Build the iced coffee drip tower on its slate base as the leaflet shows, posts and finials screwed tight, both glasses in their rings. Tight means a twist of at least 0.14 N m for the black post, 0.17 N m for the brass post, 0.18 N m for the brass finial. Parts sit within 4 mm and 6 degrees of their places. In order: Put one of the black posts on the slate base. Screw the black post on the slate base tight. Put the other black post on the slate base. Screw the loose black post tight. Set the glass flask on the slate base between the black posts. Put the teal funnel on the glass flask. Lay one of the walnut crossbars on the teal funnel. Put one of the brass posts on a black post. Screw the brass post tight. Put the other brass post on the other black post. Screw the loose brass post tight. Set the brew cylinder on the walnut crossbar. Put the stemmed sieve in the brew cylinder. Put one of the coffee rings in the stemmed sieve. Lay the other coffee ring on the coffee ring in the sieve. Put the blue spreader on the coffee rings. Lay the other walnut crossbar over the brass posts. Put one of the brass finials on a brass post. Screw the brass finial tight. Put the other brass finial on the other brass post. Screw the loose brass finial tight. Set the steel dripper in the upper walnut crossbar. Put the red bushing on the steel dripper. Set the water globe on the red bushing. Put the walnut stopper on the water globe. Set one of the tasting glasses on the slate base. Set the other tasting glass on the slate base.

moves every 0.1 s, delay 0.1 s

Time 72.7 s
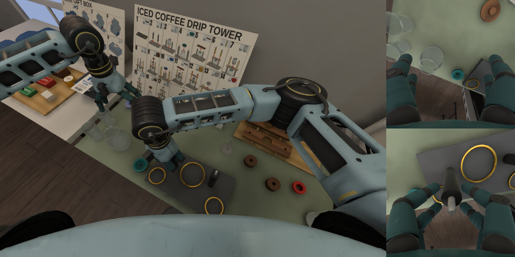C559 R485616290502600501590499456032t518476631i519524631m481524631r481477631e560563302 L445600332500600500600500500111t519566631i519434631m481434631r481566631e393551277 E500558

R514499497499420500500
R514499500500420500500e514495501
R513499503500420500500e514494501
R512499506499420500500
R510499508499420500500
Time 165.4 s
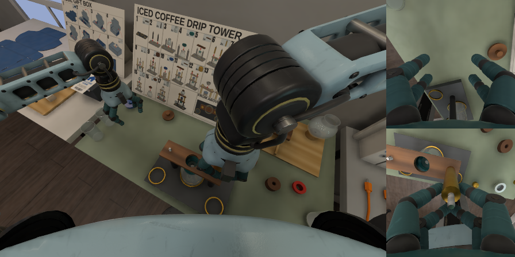C559 R519580273500600500589500455018t519484630i519518631m481504627r481494627e593514285 L445612332500600500571500571062t519539631i519461631m481461631r481539631e392556277 E500558

R497499503500538500500
R499499501500520501500t500524488i500463478m500475482r500524484
hold
hold
hold
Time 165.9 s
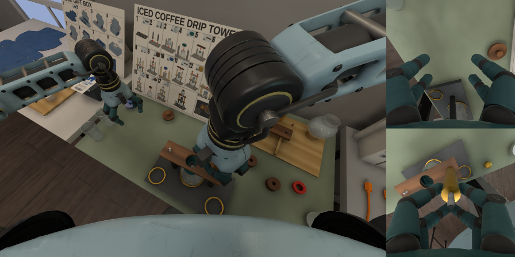C559 R517580274500600500562500422018t519483630i519518631m481504627r481494627e592511284 L445612332500600500571500571062t519539631i519461631m481461631r481539631e392556277 E500558

hold
R500499500501507500500
R500499501501514500500
R499499501500519500500
R499499502500521500500
R500499502500522500500
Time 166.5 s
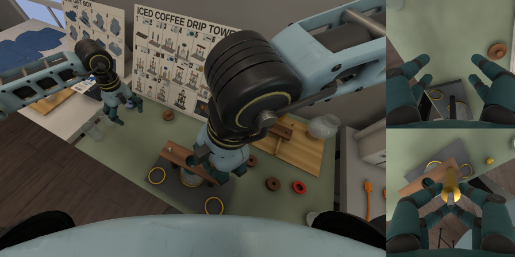C559 R517580275500600500550500414018t519483630i519518631m481504627r481494627e591510283 L445612332500600500571500571062t519539631i519461631m481461631r481539631e392556277 E500558

R500499502501522500500
R500499502501522500500
R500499502500522500500e498491493
R500499502500522500500
R501499502500522500500
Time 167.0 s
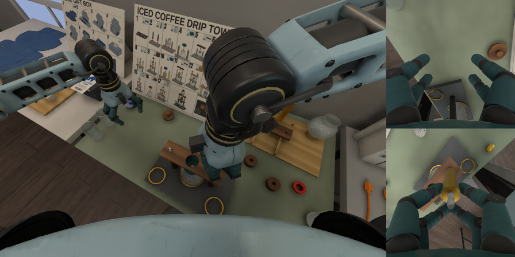C559 R516580276500600500522500402018t519483630i519518631m481504627r481494627e590507281 L445612332500600500571500571062t519539631i519461631m481461631r481539631e392556277 E500558

R501499502501522500500
R501499502501522500500
R501499502500522500500
R501499502500522500500
R501498502500522500500
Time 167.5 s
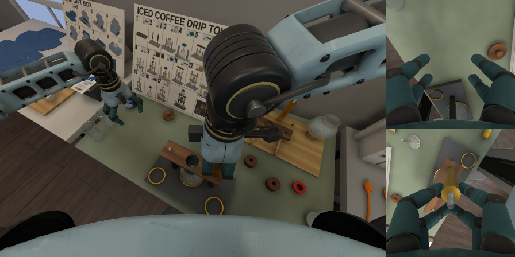C559 R516580277500600500491500400018t519483630i519518631m481504627r481494627e590505279 L445612332500600500571500571062t519539631i519461631m481461631r481539631e392556277 E500558

R502498502500521500500
R502499502500518500500
R501500498500495500500
hold
hold
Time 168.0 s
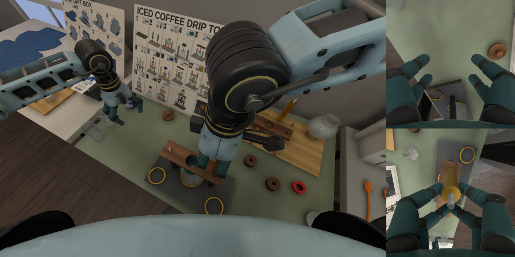C559 R516580278500600500475500403018t518483630i519518631m481504627r481494627e590504278 L445612332500600500571500571062t519539631i519461631m481461631r481539631e392556277 E500558

hold
hold
R501499499500506500500
R501499500500511500500
R501499500500511500500
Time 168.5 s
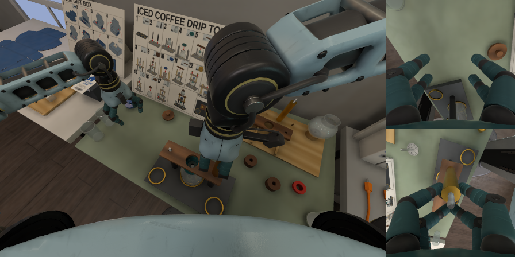C559 R516580278500600500480500402018t519483630i519518631m481504627r481494627e590505279 L445612332500600500571500571062t519539631i519461631m481461631r481539631e392556277 E500558

hold
hold
hold
hold
R501499499501506500500
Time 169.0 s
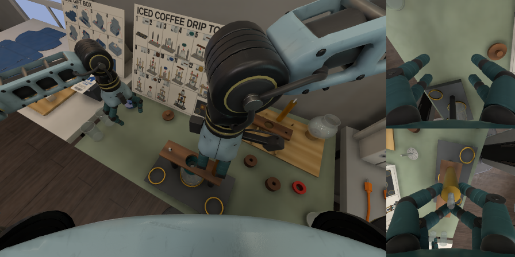C559 R516580278500600500471500404018t518483630i519518631m481504627r481494627e590504278 L445612332500600500571500571062t519539631i519461631m481461631r481539631e392556277 E500558

R501499500501511500500
hold
R501499500500507500500
hold
hold
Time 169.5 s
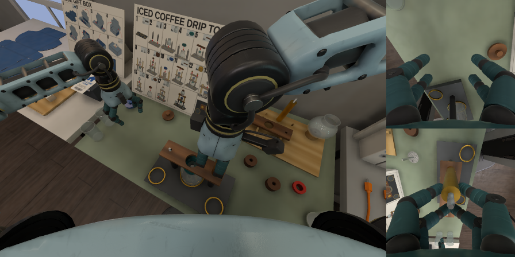C559 R516580279500600500462500407018t518483630i519518631m481504627r481494627e590503277 L445612332500600500571500571062t519539631i519461631m481461631r481539631e392556277 E500558

hold
R501500499500503500500
R501500499500505500500
R501499499500505500500
hold
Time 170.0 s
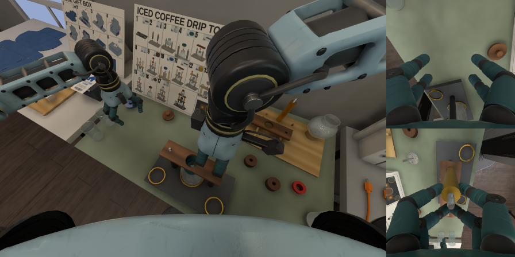C559 R517580279500600500459500409018t518483630i519518631m481504627r481494627e590503277 L445612332500600500571500571062t519539631i519461631m481461631r481539631e392556277 E500558

hold
hold
hold
R501499499500505500500
R501499500500508500500t501524489i499463478
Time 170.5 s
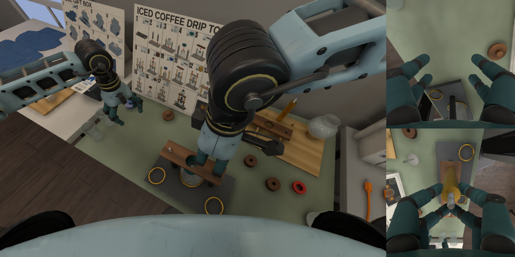C559 R517580279500600500458500409018t518483630i519518631m481504627r481494627e590503277 L445612332500600500571500571062t519539631i519461631m481461631r481539631e392556277 E500558

Ri499463478
Ri499463478
Ri498463478m500475483
Ri498463478m500476483
Rt501523489i498464478
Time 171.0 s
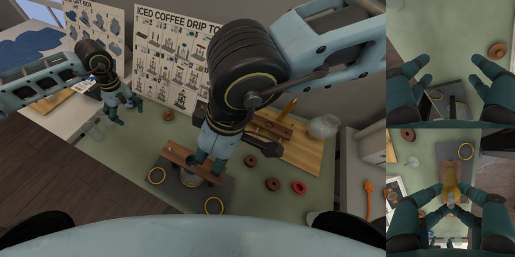C559 R517580279500600500453500412018t518483630i519518631m481504627r481494627e590503277 L445612332500600500571500571062t519539631i519461631m481461631r481539631e392556277 E500558

Ri498464479r500523485
Rt500512496i499480492m500487493r500513494
Rt500501500i500500501m500500501r500501500
Rt500498500i500502500m500502500r500498500
Rt500496500i500504500m500504500r500496500
Rt500490500i500510499m500516501r500486501
Rt501488500i500510499m500518502r500485502
R501500499t501494500i500505500m500516502r500486502
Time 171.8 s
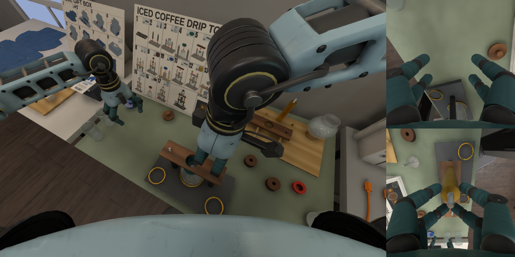C559 R517580279500600500452500412028t518478631i519522631m481509628r481489628e590502277 L445612332500600500571500571062t519539631i519461631m481461631r481539631e392556277 E500558

Rm500510501r500491502
Rt500502500m500506501r500494501
hold
hold
hold
